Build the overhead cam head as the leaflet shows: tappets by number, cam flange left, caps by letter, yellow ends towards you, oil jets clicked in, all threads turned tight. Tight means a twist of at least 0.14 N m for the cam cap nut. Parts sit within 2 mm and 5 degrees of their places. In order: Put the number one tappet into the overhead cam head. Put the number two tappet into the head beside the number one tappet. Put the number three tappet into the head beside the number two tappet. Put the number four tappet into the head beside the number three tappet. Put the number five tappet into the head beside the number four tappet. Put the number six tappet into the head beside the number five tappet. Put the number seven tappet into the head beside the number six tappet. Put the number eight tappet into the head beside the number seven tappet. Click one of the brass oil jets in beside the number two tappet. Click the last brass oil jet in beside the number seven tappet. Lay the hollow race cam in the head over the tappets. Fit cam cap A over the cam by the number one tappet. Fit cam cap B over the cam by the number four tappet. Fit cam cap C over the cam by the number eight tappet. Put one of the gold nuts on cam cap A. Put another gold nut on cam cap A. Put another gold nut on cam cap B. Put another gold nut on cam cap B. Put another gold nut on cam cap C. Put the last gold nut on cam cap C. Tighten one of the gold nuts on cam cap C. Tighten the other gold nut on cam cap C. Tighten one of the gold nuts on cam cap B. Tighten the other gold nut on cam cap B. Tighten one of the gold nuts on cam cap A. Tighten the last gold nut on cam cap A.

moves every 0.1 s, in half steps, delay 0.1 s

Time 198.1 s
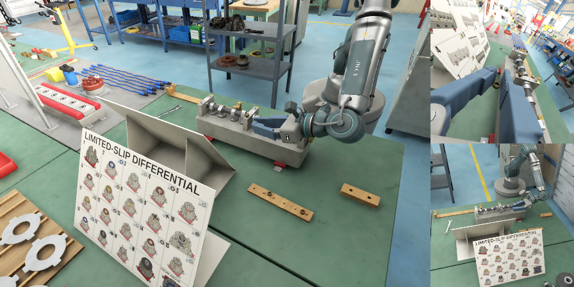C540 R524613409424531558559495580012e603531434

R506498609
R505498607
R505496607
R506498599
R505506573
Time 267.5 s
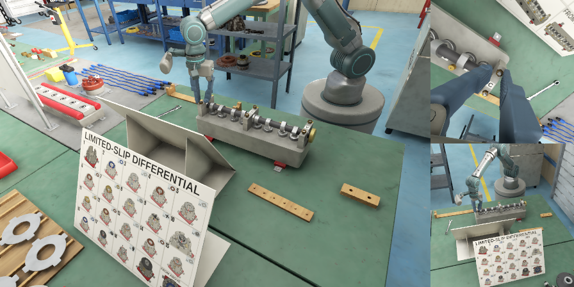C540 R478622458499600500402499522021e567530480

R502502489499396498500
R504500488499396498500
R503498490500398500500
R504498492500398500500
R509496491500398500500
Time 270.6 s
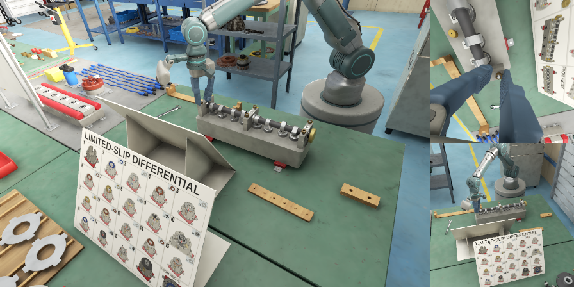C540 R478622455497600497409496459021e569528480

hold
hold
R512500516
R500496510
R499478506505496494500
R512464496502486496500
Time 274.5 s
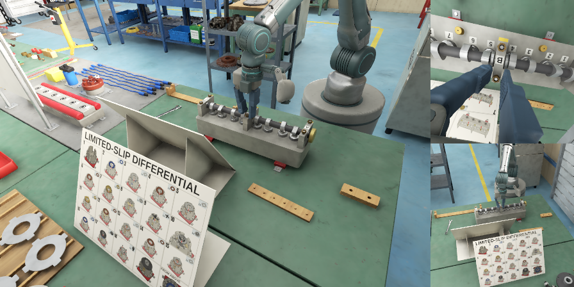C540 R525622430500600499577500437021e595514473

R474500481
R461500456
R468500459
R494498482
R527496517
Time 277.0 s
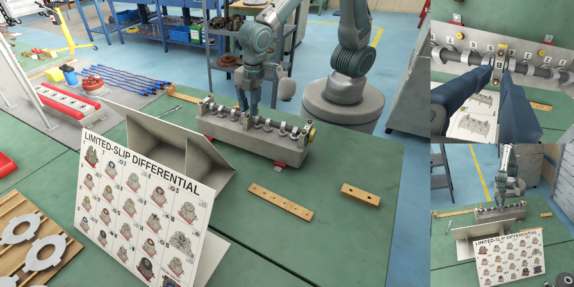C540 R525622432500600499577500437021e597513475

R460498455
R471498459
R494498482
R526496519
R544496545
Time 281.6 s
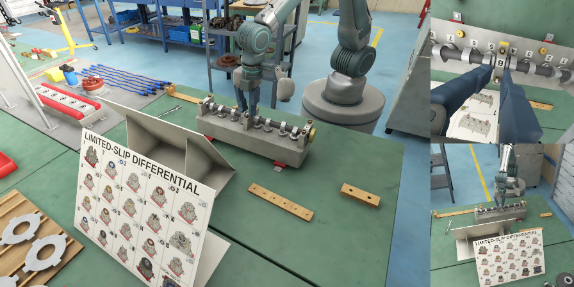C540 R523622430500600499577499437021e596513474

R474500464
R500498486
R516496508
R518498522500508500500
R505500524500542500500
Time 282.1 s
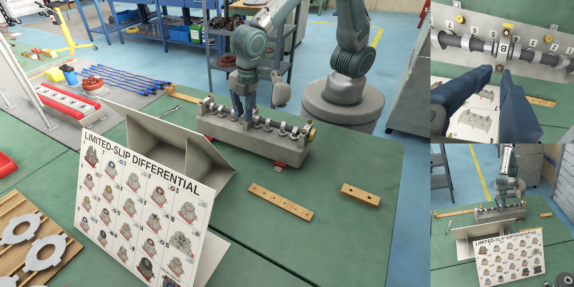C540 R520623426500600500577500436021e592516471

R492498520500580500500
R491498521500598500500
R491498526500602500500
R494498526503602500500
R497498527503602500500
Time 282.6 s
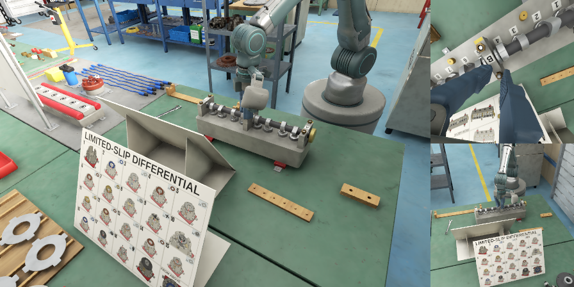C540 R521623428501600498510498400021e593515473

R503498528504602499500
R507498527504602499500
R513498525506602498500
R516498526507602495500
R520498525507602495500
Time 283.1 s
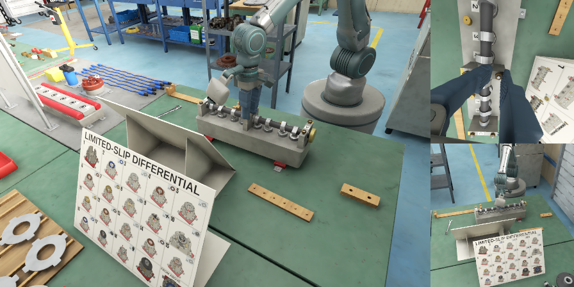C540 R519623428499600496424497435021e594514474

R523498523507602495500
R529500516507602493500
R530500511506594491500
R530502508506558491500
R531502505504522492500
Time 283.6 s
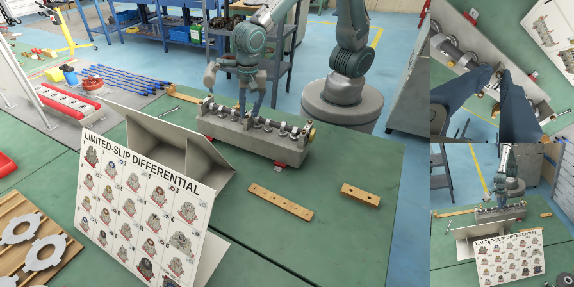C540 R519622430497600498402497522021e595514474

R531502502
hold
R528502502
R515502504
R503500508503498490500
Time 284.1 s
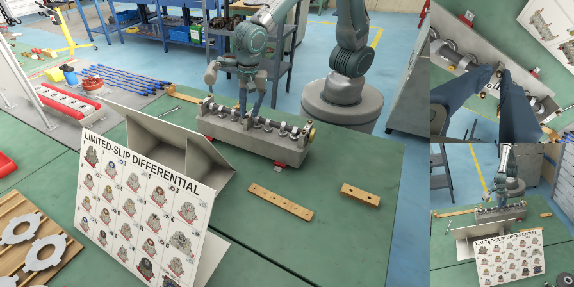C540 R519622430496600498403497524021e595513474

R500484507503494493500
R502468506501486494500
R507466507500454497500
R513484511502422499500
R518494512502406499500
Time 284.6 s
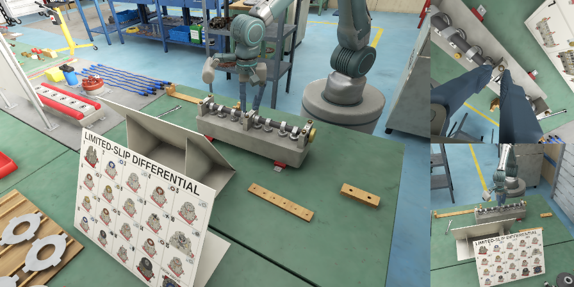C540 R520617432500600500400500499021e595514475

R519494513500402500500
R520494515500402500500
R522494514500402500500
R523494515500402500500
R523494515500402500500
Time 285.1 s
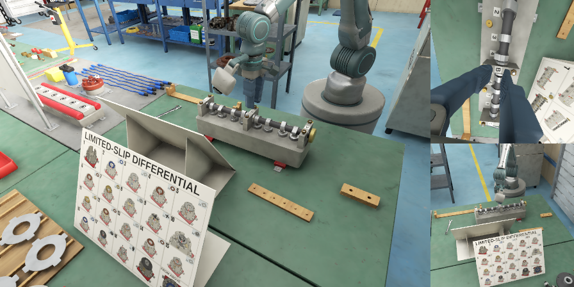C540 R525616436500600500449500414021e600511478

R524494517500402500500
R524494517500402500500
R524496520500402500500
R524496520500402500500
R521504519500406500500
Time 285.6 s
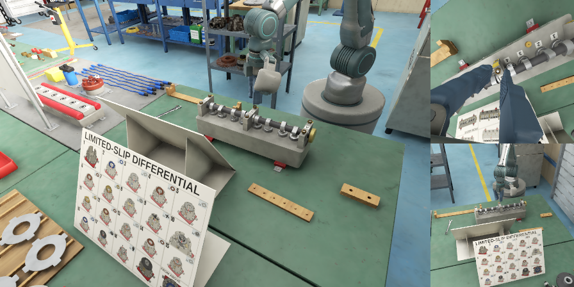C540 R530616440500600500530500405021e604509481

R520516518502416499500
R514528512502446499500
R507534507500476500500
R500522507
R491506504
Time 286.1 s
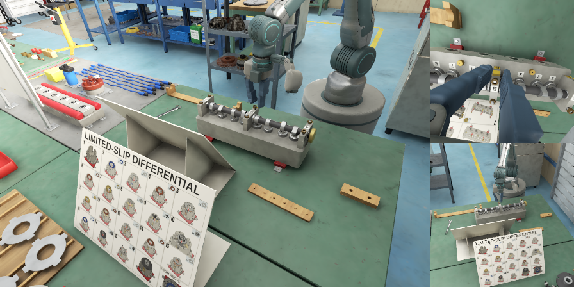C540 R533622443500600500574500433021e605509482

R473496483
R458496459500500500500
R468498462
R494498485
R529496521
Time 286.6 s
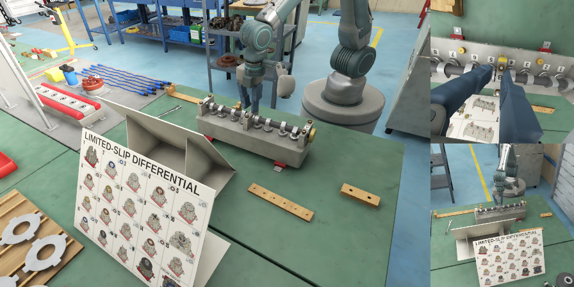C540 R527623437501600500574499433021e599511478

R546496544
R532496538
R502498516
R472498481
R459498456
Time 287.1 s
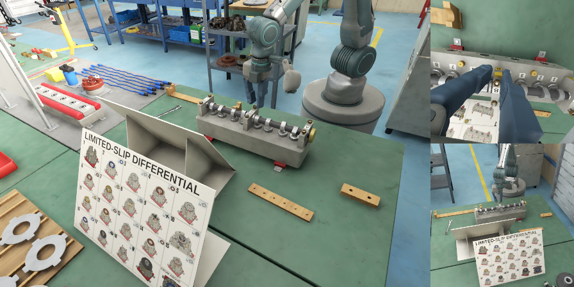C540 R531622442501600499574499433021e602510480

R468498462
R495498486
R529496521
R546496544
R529496538
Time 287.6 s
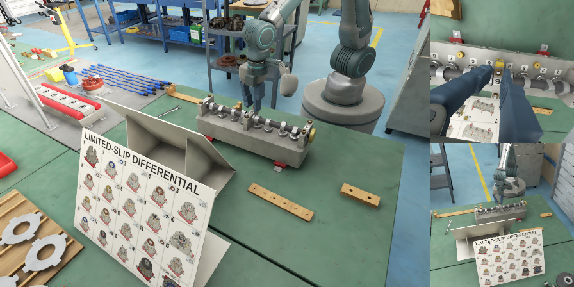C540 R531623440501600500574499433021e601510479

R500498514
R473500480
R457498457
R468500462
R496500483
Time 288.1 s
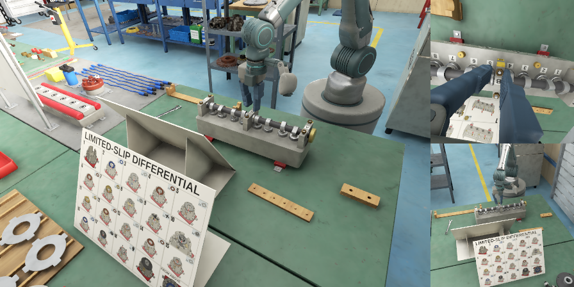C540 R527623437501600500574499433021e599511478

R529498521
R546496544
R529494538
R500496514
R472500481
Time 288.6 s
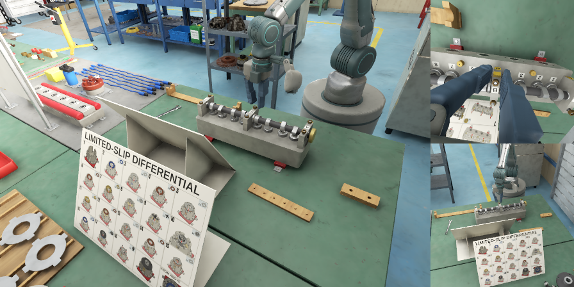C540 R533622444500600499574499433021e605509482

R457500457
R468498462
R497498485
R529496521
R546496544
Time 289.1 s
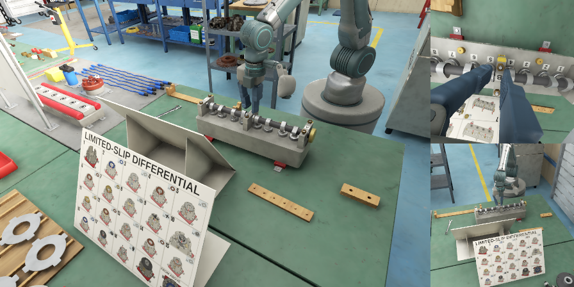C540 R528623438501600500574499433021e599511478

R529496538
R502498516
R472500481
R457498457
R468498462
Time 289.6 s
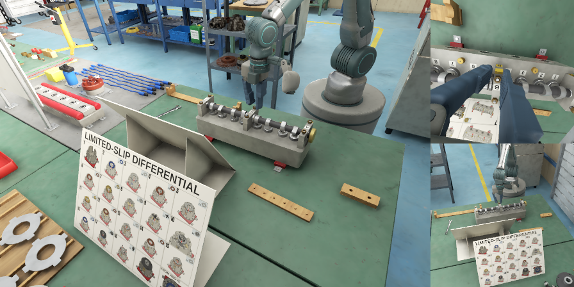C540 R530622441501600499574499433021e603510480

R495498486
R529496521
R546496544
R531496537
R500498514
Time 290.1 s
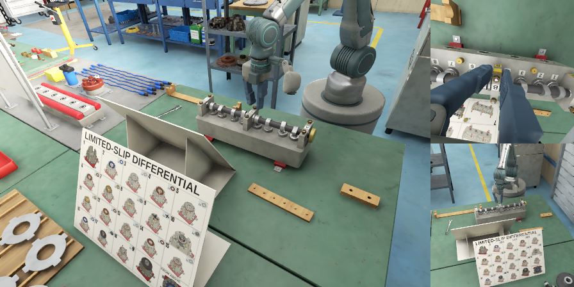C540 R533622443500600499574499433021e604509481

R472500481
R457498457
R468500462
R494500485
R529496521
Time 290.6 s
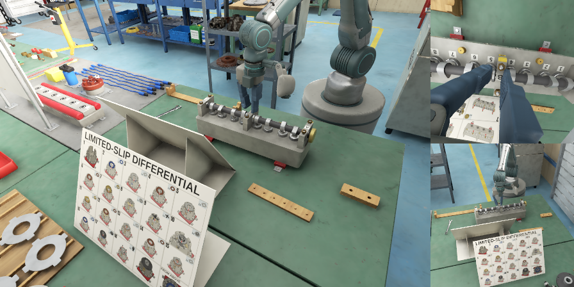C540 R527623437501600500574499433021e599511477

R546494544
R531496540
R502498516
R473500480
R457498457
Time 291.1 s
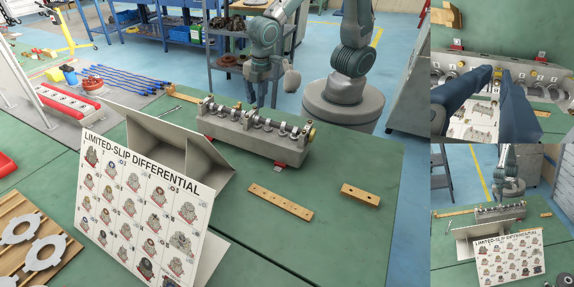C540 R532622443501600499574499433021e604509482

R468498462
R492498481
hold
R506496498
hold
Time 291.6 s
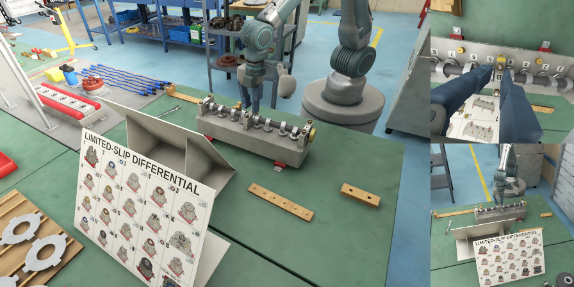C540 R527623437501600500574499433021e599511478

hold
R525498524
R544498545
R532496541
R502496516
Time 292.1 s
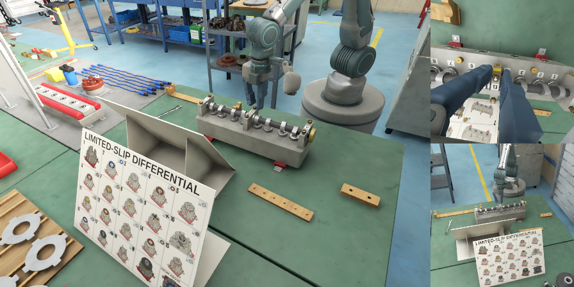C540 R533622443500600499574499433021e605509481

R472498481
R459498456
R471500462
R500500486
R529496516
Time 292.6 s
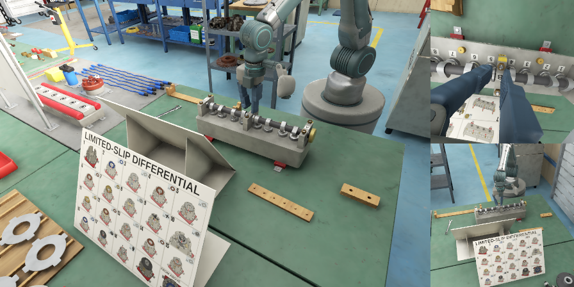C540 R527623437501600500574499433021e599511477

R542496539
R527496535
R499498516
R473500483
R462498461
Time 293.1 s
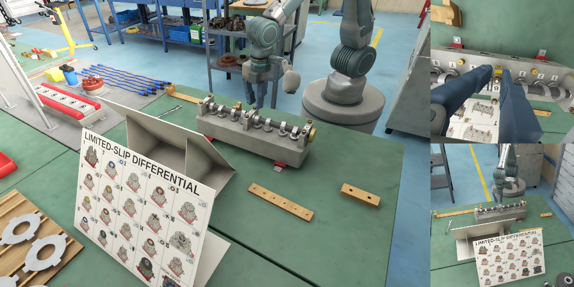C540 R532622442501600499574499433021e604509481

R476498466
R497498482
R508496494
hold
hold
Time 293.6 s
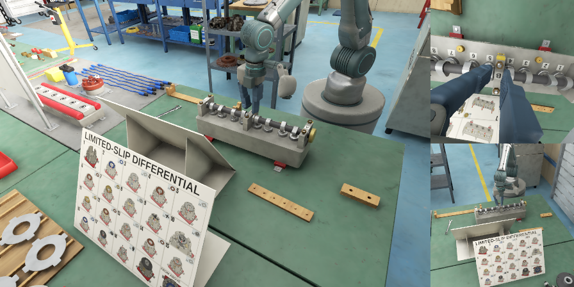C540 R527622436500600500574499433021e599511477

hold
R525498524
R541498544
R528494539
R500496514
R473500483
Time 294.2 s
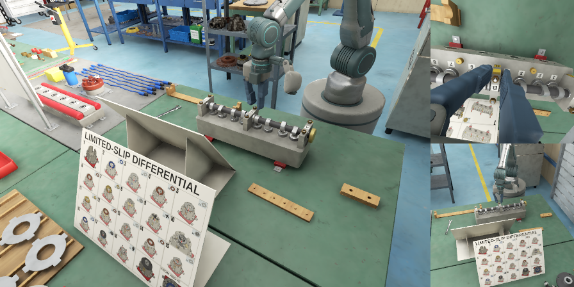C540 R533622443500600499574499433021e604509481

R462500461
R473500465
R497498485
R517496507
R521498522498508501500
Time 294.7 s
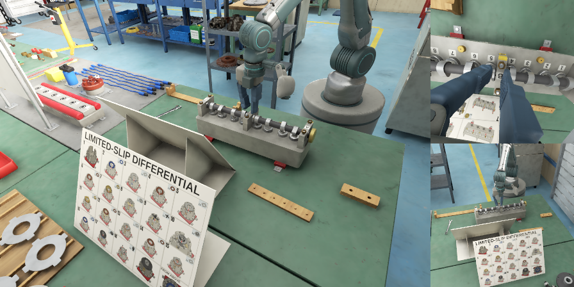C540 R527623437501600500574499433021e599511477

R506498525500542500500
R492498520500580500500
R491498519500598500500
R493498525503602500500
R497498527503602500500
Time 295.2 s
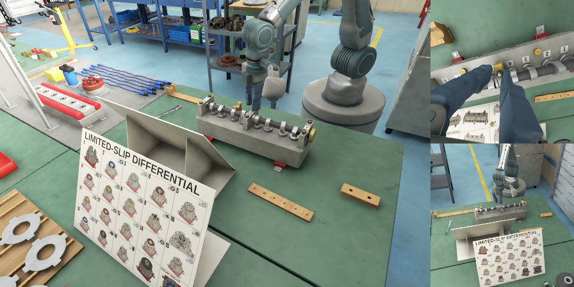C540 R529623440501600498533498406021e601510480

R501498526503602500500
R504498527504602499500
R507498527504602499500
R510498527506602498500
R516498526505602497500
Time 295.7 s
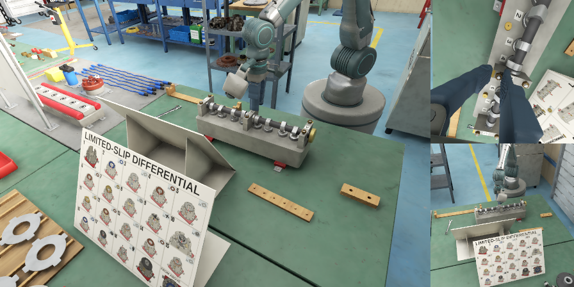C540 R528623440499600497441497419021e602510481

R521498522507602495500
R526500519507602493500
R529502514506602491500
R531502510504594492500
R532502507504558492500
